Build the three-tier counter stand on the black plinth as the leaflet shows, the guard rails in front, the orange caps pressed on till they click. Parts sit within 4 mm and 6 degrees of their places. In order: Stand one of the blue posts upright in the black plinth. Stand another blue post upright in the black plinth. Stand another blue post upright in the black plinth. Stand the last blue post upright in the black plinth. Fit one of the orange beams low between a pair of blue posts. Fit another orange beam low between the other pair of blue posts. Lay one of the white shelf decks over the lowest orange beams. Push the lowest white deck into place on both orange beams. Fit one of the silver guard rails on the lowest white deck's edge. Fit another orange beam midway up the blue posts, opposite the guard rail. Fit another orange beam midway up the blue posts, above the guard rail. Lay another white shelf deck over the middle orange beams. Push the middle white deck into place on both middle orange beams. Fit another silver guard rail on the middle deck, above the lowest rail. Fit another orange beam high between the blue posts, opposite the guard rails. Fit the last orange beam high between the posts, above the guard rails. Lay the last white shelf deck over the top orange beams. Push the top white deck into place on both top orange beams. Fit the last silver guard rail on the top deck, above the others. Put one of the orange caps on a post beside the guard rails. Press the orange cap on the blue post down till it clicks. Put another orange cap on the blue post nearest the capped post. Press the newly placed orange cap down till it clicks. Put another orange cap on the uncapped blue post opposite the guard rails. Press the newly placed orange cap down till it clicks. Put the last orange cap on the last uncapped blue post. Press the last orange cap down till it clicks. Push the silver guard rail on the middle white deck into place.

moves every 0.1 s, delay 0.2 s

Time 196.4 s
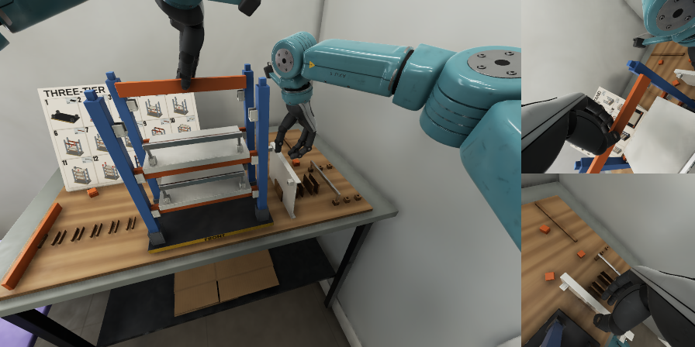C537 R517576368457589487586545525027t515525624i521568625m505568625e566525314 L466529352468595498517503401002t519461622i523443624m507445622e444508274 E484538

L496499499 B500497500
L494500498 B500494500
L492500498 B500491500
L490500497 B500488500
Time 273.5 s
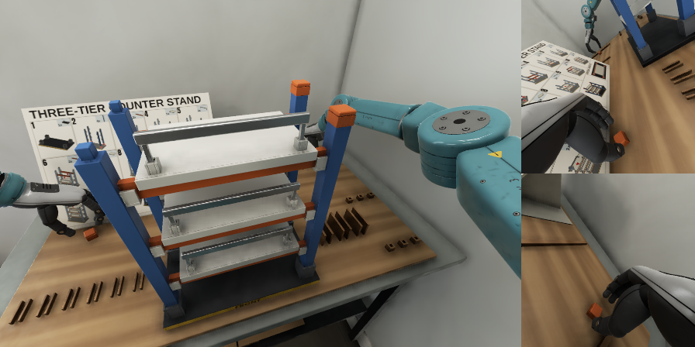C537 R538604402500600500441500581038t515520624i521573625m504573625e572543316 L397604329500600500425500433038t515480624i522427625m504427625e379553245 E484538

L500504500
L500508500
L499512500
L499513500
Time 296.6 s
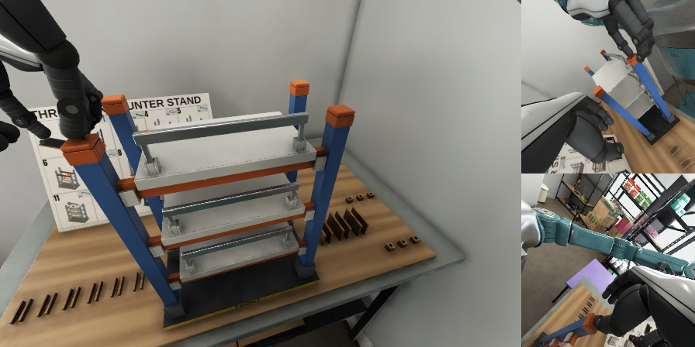C537 R458521287497600501405497470033t515523624i521571625m504571626e551490293 L434535316502600500404502474034t515478624i521429625m504429625e390524256 E484538

Rt500501500
hold
hold
hold
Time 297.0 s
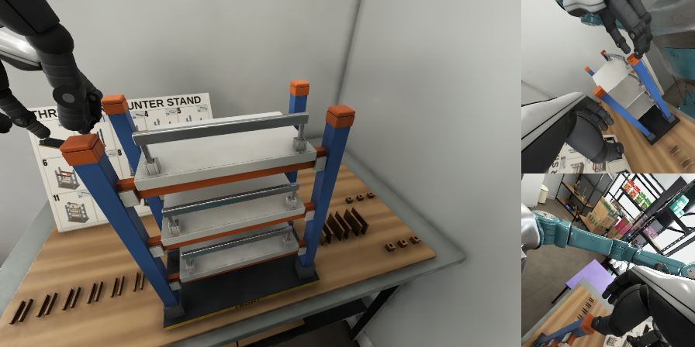C537 R458519287496600501405497470036t515521625i521571625m504571626e550489292 L434534316502600500404502474034t515478624i521429625m504429625e390524256 E484538

hold
hold
R500496500 L497505499
R500493500 L493511497
R499491500 L486519495
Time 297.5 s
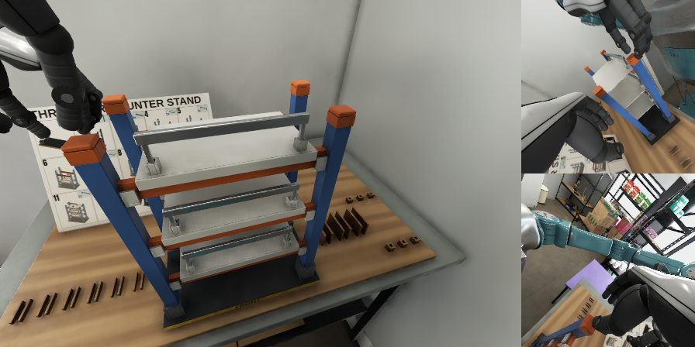C537 R458519287496600501405497470035t515522625i521571625m504571626e550489292 L434535316502600500404502474034t515478624i521429625m504429625e389524256 E484538

R499492500 L479527494500500499500
R500495500 L471535493
L466537492500501499500
L467534492
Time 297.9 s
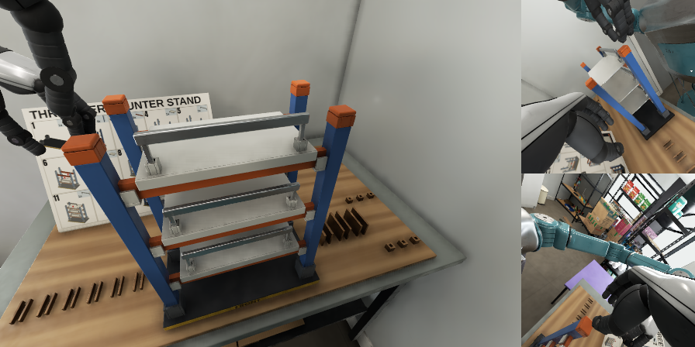C537 R458515287496600501405497470035t515522625i521571625m504571626e550489291 L429542314503600500404503474034t515478624i521429625m504429625e385529252 E484538

L472528493500500501500e488511482
L481519494
L490512496
L496507499
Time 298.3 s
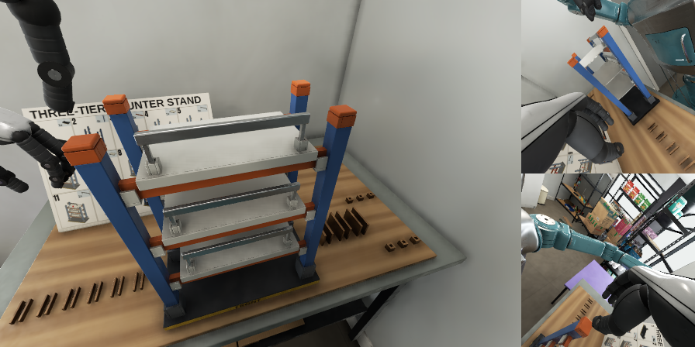C537 R458515287496600501405497470035t515522625i521571625m504571626e550489291 L415556311503600500403503474034t515478624i521429625m504429625e378537244 E484538

L498502500
hold
hold
B499500500
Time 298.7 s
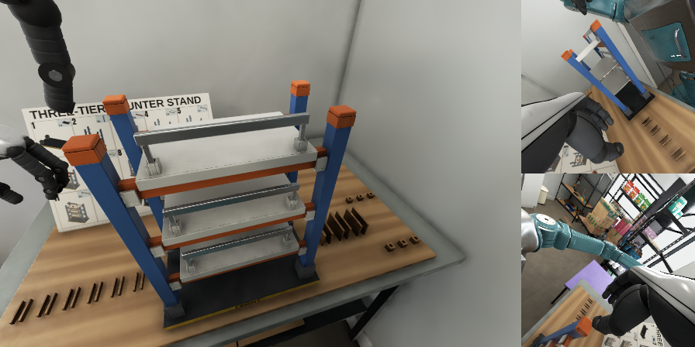C537 R458515287496600501405497470035t515522625i521571625m504571626e550489291 L412560310503600500403503474034t515478624i521429625m504429625e377538242 E484538

B492497500
B478492500
L502498498500499501500 B464486500
B454483500
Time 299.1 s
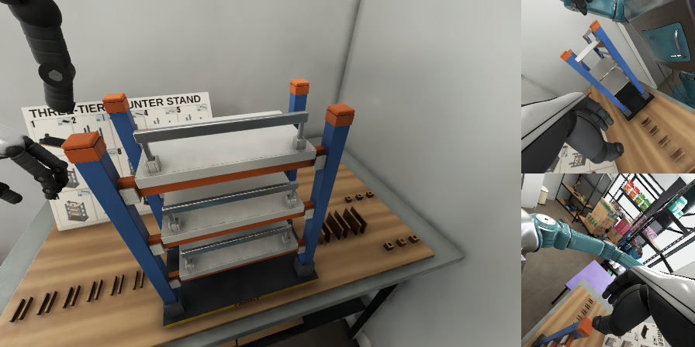C538 R458515287497600500405497470035t515522625i521571625m504571626e550489290 L413560310503600500403503474034t515478624i521429625m504429625e378538241 E484538

B450481500
B452482500
B460485500
B473490500
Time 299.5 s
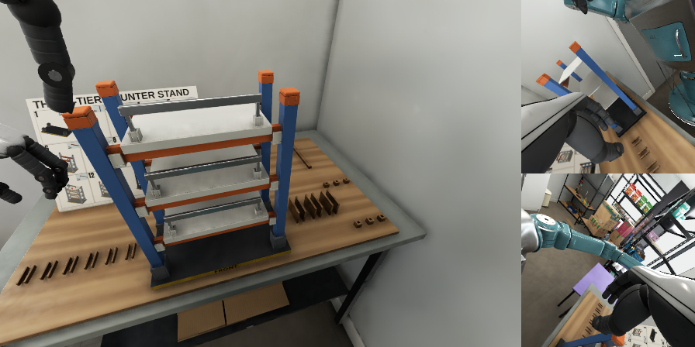C537 R458515287496600501405497470035t515522625i521571625m504571626e548489294 L412559310502600500404502473034t515478624i521429625m504429625e375538245 E484538

B488495501
hold
hold
hold
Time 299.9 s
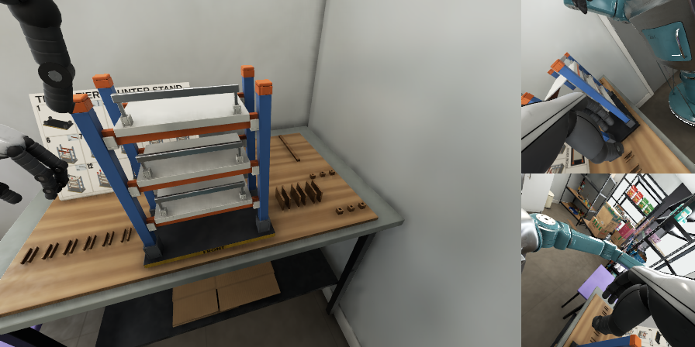C537 R458515287496600501405497470035t515522625i521571625m504571626e549489291 L412559310502600500404502473034t515478624i521429625m504429625e377538243 E484538

hold
hold
hold
R500498500502498499500t500499500i500502500m500501500
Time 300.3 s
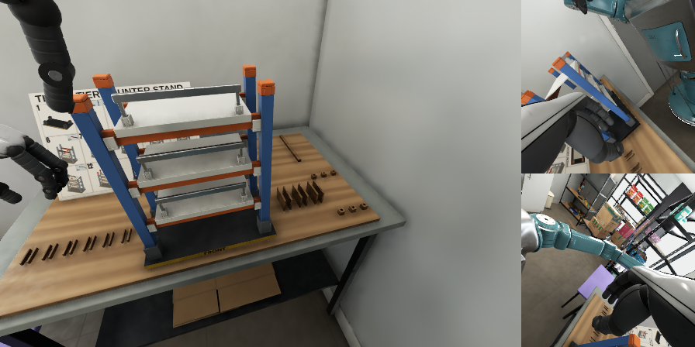C537 R458515287496600501405497470035t515522625i521571625m504571626e550489291 L412559310502600500404502473034t515478624i521429625m504429625e377538243 E484538

R502496500504495497500t500494500i500507500m500507500
R506497502508490494500t500488500i500512500m500512500
R510500504511486491500t500484500i500516500m500516500
R515504507514482489500t500482500i500517500m500517500
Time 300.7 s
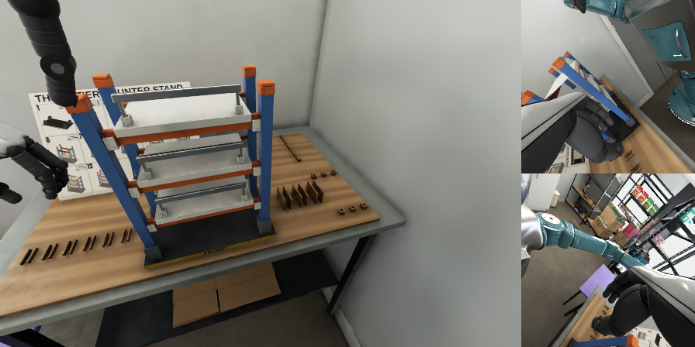C537 R459514287499600505406501465042t515518625i521576625m504576626e548488291 L412559310502600500404502473034t515478624i521429625m504429625e377538242 E484538

R518509509516480488500t500482500i500518500m500518500
R518513510517479488500t500483499i500516499m500517500
R517515510517478488500
R516517510517478489500i500504499
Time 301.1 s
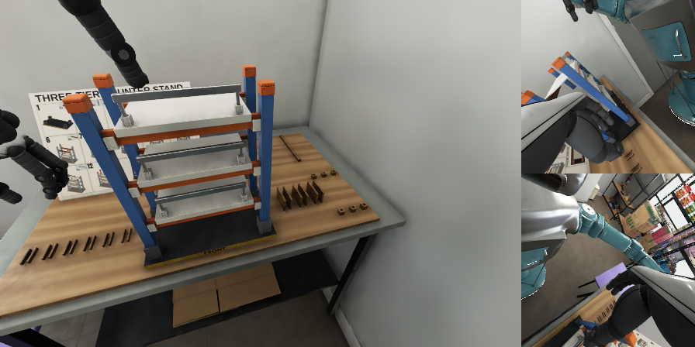C537 R466516291510596527421524444087t515496625i521599626m504598626e544488289 L412560310502600500404502473034t515478624i521429625m504429625e377538242 E484538

R516518511518479489500
R515520512518479489500t500499500
R514522512518479490500
R513525513518479491500
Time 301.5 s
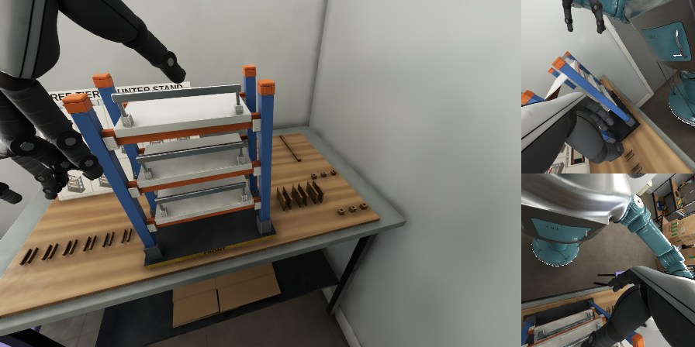C537 R472523297512583555447552433096t515489623i521605624m504606626e544488289 L412560310502600500404502473034t515478624i521429625m504429625e377538242 E484538

R512527513519479491500
R511530513520479491500
R509533514521480492500
R506538514521481493500
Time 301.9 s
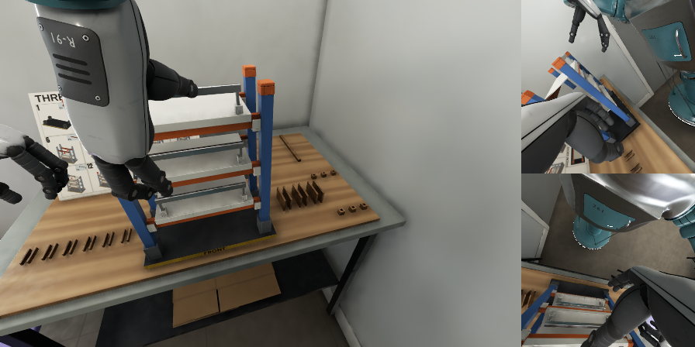C537 R477533303501563577476575439096t515488623i521605624m504606626e548488290 L412560310502600500404502473034t515478624i521429625m504429625e377538242 E484538

R503543514521482494500e498510511
R498546512521485495500e489512511
R495543509519487496500
R495529504513491497500
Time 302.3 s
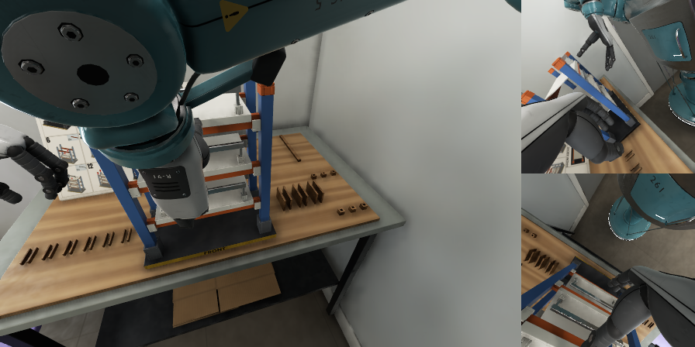C537 R478552311481534592500594466096t515488623i521605624m504606626e548491294 L412560310502600500404502473034t515478624i521429625m504429625e377538242 E484538

R497515501508495499500
R499506501504498500500
hold
hold
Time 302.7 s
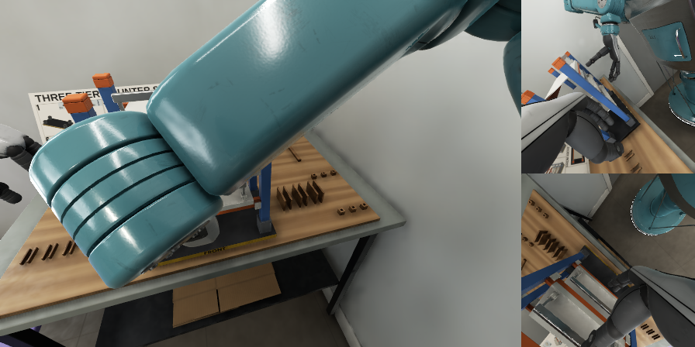C537 R477560312473521594505598480096t515488623i521605624m504606626e543493294 L412559310502600500404502473034t515478624i521429625m504429625e377538242 E484538

hold
R497501511
R494502522
R494502523
R495501516
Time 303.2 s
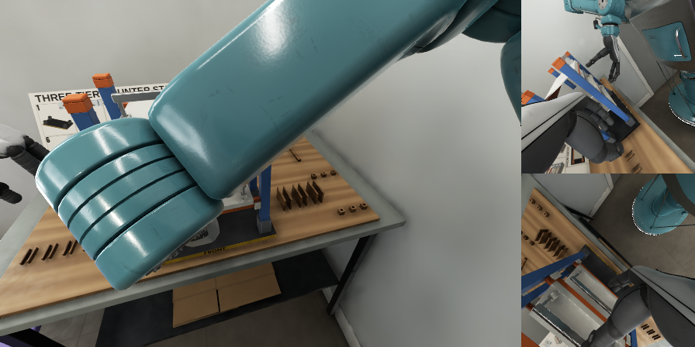C537 R476560314473521594505598480096t515488623i521605624m504606626e543493294 L412559310502600500404502473034t515478624i521429625m504429625e377538243 E484538

R497503508
R499506502
hold
R500502500
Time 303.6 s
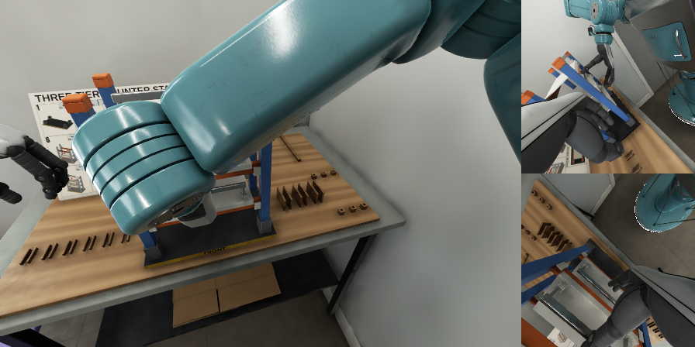C537 R474561321473521594505598480096t515488623i521605624m504606626e543496297 L412559310502600500404502473034t515478624i521429625m504429625e377538242 E484538

R500501501
R499501502
R499500503t500503501
hold
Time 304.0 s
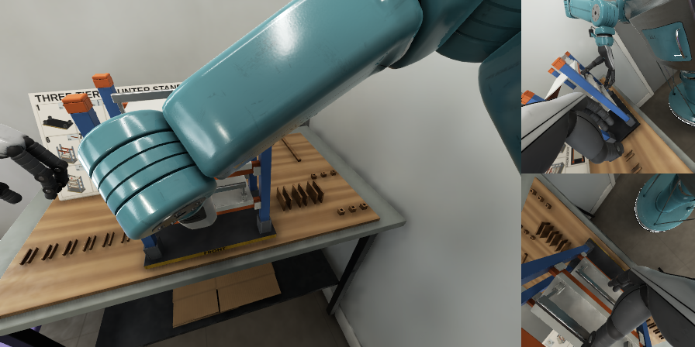C537 R474562321473520594505598480096t515486622i521605624m504606626e543497297 L412559310502600500404502473034t515478624i521429625m504429625e377538242 E484538

R500500502t500504501
R500501503
hold
Rt501504502
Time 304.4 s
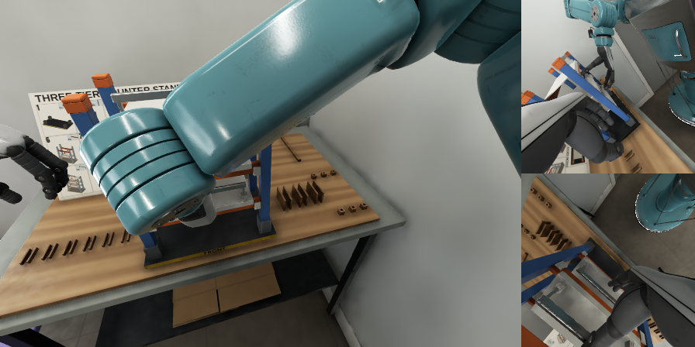C537 R474562322473520594505598480096t515487623i521605624m504606626e543497298 L412559310502600500404502473034t515478624i521429625m504429625e377538242 E484538

R500500500t501505502
Rt501506502
hold
Rt500506502
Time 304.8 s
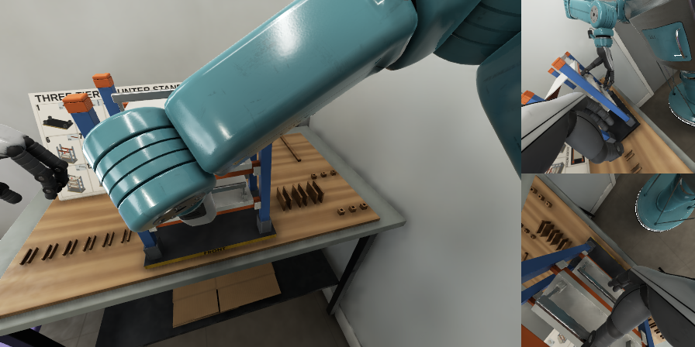C537 R474562322473520594505598480096t515486622i521605624m504606626e543497298 L412559310502600500404502473034t515478624i521429625m504429625e377538242 E484538

R500499500
R500498500
R500498501
R500498501t500505501
R500497500
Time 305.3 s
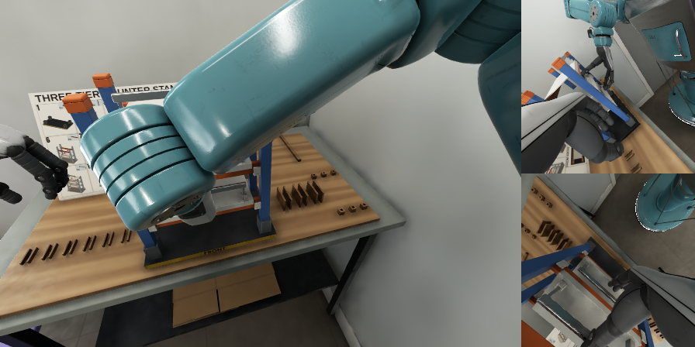C537 R474561322473520594505598480096t515489623i521605624m504606626e543497298 L412559310502600500404502473034t515478624i521429625m504429625e377538242 E484538

R500497500t501503501
R500498500t501501500
R499498500
Rt500497499
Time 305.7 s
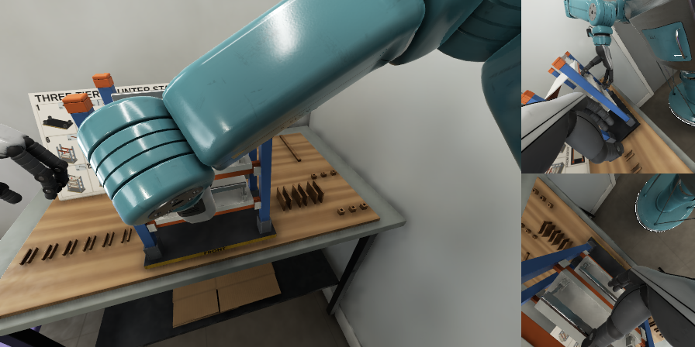C537 R474560322473521594505598480096t515492624i521605624m504606626e544496297 L412559310502600500404502473034t515478624i521429625m504429625e377538242 E484538

R500500499t499496499
R501500496
R502500493
R503500489e499494494
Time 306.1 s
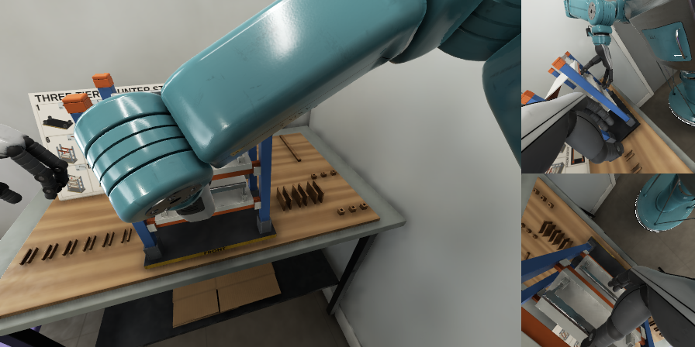C537 R474560322473521594505598480096t516490624i521605624m504606626e544496297 L412559310502600500404502473034t515478624i521429625m504429625e377538242 E484538

R505499485
R506498480
R505498481
R503499490
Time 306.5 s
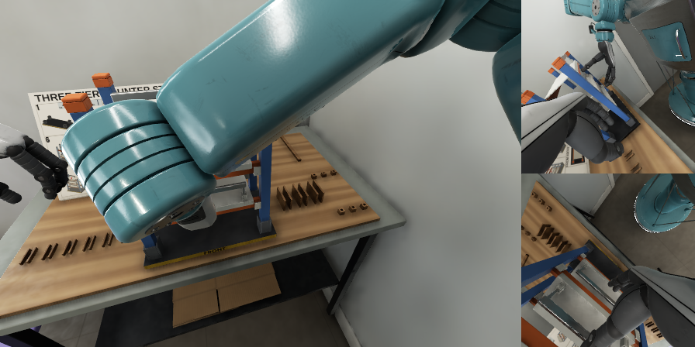C537 R475559318473521594505598480096t515489623i521605624m504606626e544494295 L412559310502600500404502473034t515478624i521429625m504429625e377538242 E484538

hold
hold
R500501500
hold
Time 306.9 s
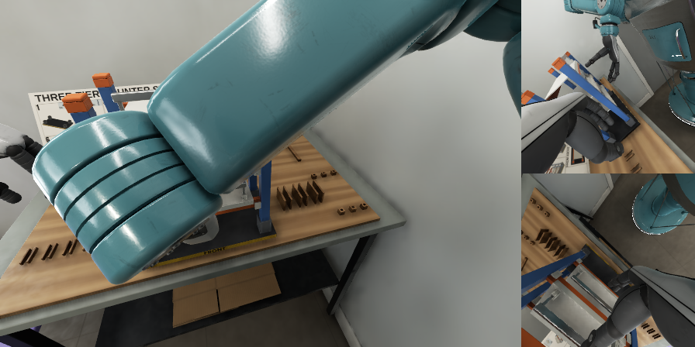C537 R476559313473521594505598480096t515489623i521605624m504606626e543493294 L412559310502600500404502473034t515478624i521429625m504429625e377538242 E484538

B498500500
B487500500
B471500500
B457500500
B452500500
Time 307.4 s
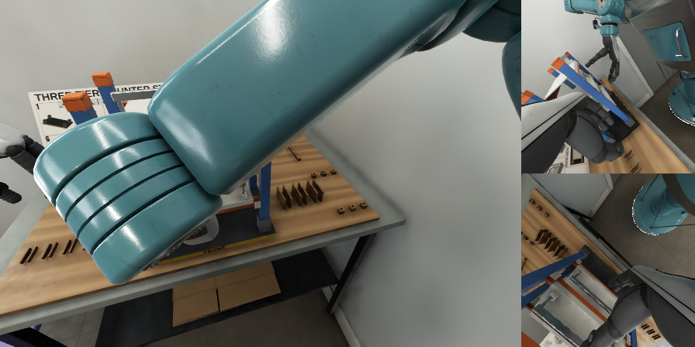C538 R476559312473521594505598480096t515489623i521605624m504606626e544493293 L413560309502600499404502473034t515478624i521429625m504429625e377538241 E484538

B457500500
B470500500
B487500500
hold
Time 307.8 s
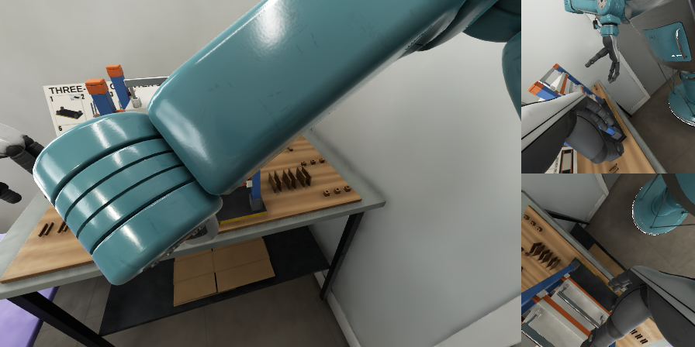C537 R476559313473520594505598480096t515489623i521605624m504606626e543493293 L412559310502600500404502473034t515478624i521429625m504429625e377538242 E484538

hold
hold
hold
hold
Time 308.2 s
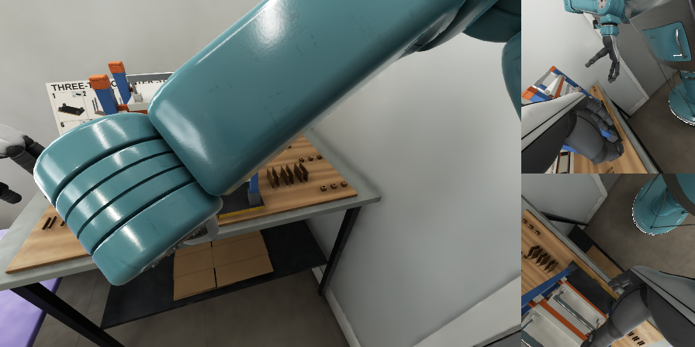C538 R476559313473521594505598480096t515489623i521605624m504606626e543493293 L412560310502600500404502473034t515478624i521429625m504429625e377538242 E484538

hold
hold
hold
hold
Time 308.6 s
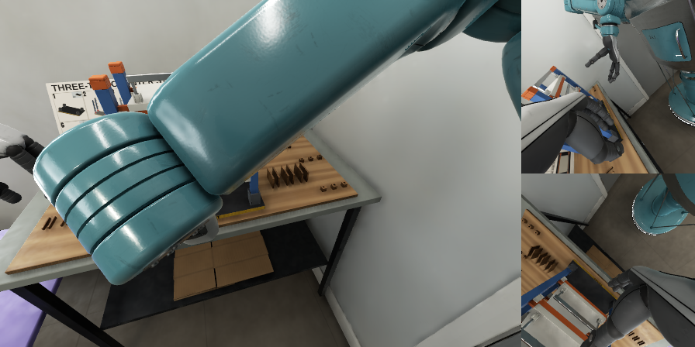C537 R476559313473521594505598480096t515489623i521605624m504606626e543493294 L412559310502600500404502473034t515478624i521429625m504429625e377538242 E484538

hold
hold
hold
hold
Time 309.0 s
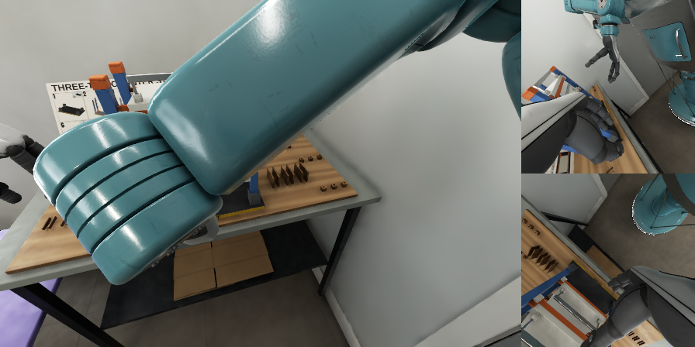C537 R476559313473521594505598480096t515489623i521605624m504606626e543493294 L412559310502600500404502473034t515478624i521429625m504429625e377538242 E484538

hold
hold
hold
hold
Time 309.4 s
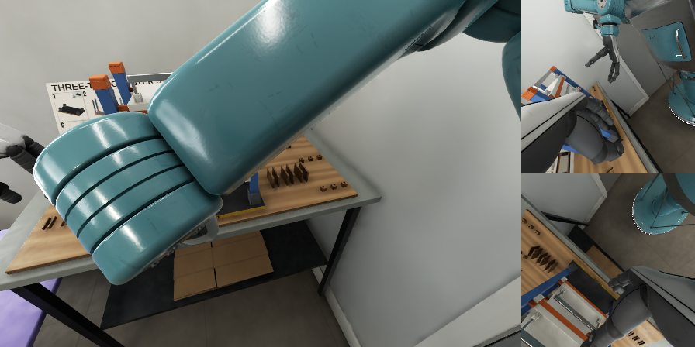C537 R476559313473521594505598480096t515489623i521605624m504606626e543493294 L412559310502600500404502473034t515478624i521429625m504429625e377538242 E484538

done
